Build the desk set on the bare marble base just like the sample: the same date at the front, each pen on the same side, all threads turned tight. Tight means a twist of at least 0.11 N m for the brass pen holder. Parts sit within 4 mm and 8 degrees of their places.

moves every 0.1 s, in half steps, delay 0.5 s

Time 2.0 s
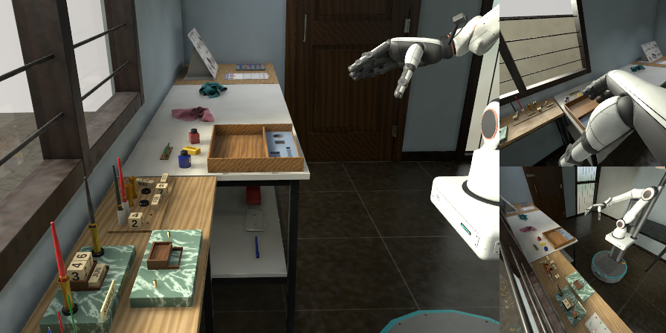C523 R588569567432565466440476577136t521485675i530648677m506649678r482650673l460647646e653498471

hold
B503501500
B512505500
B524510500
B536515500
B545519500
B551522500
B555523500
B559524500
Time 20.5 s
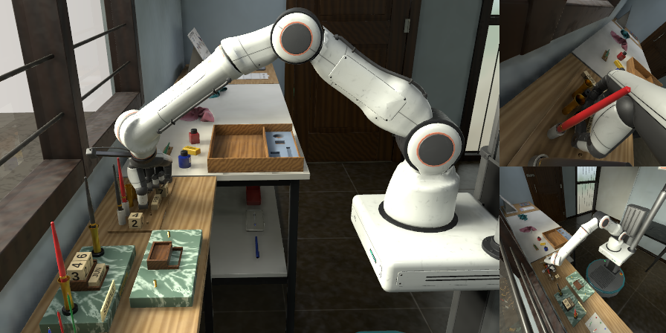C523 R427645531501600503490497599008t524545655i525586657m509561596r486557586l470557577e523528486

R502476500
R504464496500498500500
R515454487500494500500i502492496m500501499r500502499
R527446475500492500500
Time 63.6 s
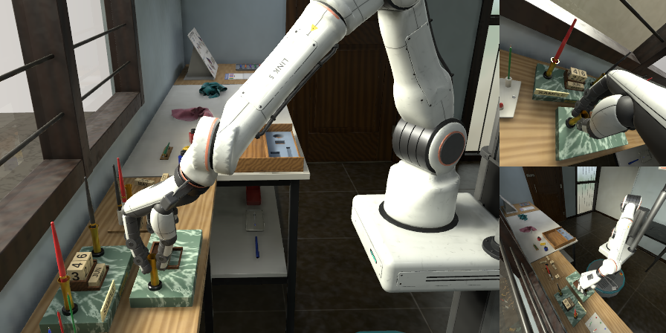C523 R453626434498600501412498548001t514557676i536576678m513582678r486560588l469557579e560501460

Rt509512497i497493497m501494499
Rt513508498i497500499m497491498
Rt516504498i496506500m495488496
Rt514503498i498507500m496489496
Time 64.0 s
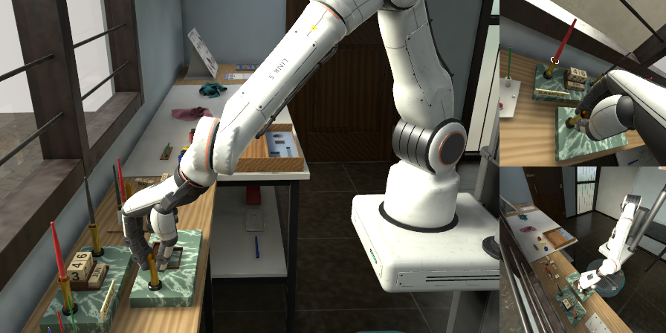C523 R453626434498600501412497548004t519554677i528583677m509576680r486560588l469557579e560501460

Rt502498499i504504500m498499497
Rt492494500i510499500m498509499
Rt487494500i512495500m499513500
Rt499500500i501500500m500499500
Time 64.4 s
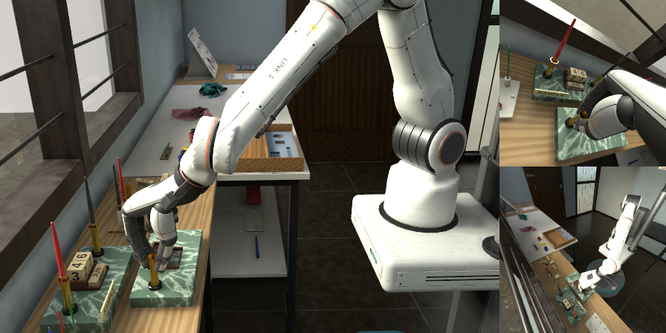C523 R453626434498600501412498548005t523553677i525584677m508574681r486560588l469557579e560501460

Rt501499500i498501500m501500500
Rt495495501i500499501m505512501r500500503l501499504
Rt492494501m505513500l501498504
R502498502500498500500t494495501i502499501m504512501l501499504
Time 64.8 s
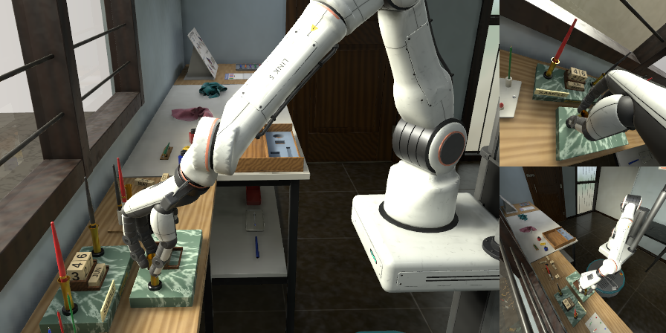C523 R453626434498600501412498548004t533554676i528590677m503568677r486560588l469557579e560501460

R502496502500494500500t498494500i501503500m502508500r500499501
R502492502500488500500r500499501
R502490502500480498500t500497500r500499501
R502488502500474498500r500499501
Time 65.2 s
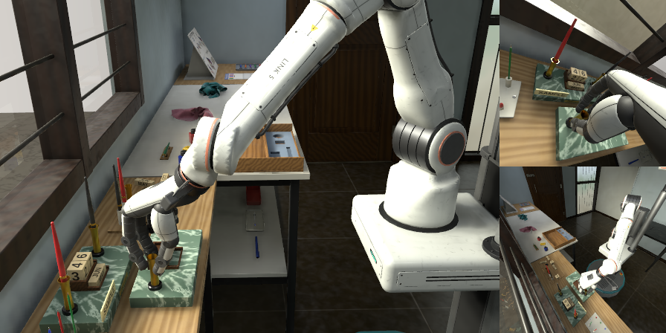C523 R453626434498600501412498548010t527551676i531589678m504575677r486560589l469557580e560501460

R500486502500472498500r500499501
R500484502500470500500r500499501
R502486504498470498500
R502488504498474498500
